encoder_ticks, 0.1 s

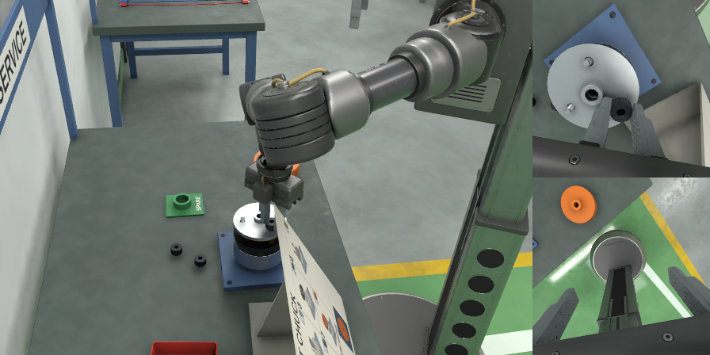R joints 115 14 -72 143 -83 34 -134, 300 -101 410, 0 0 -100, 0 -100 0, 110. L joints 92 60 -118 129 -69 -15 -136, 361 370 142, 0 0 -100, -93 38 0, 24. Torso joints 897. Base. Camera 130 1256 957, 21 -76 -61, -96 -29 3
3359,2206,1232,3678,1105,2430,518,110,3095,2726,708,3515,1267,1876,500,24,897,0,0,2048

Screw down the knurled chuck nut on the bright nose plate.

3360,2206,1232,3676,1104,2431,516,110,3102,2726,700,3513,1272,1879,288,39,896,0,0,2048
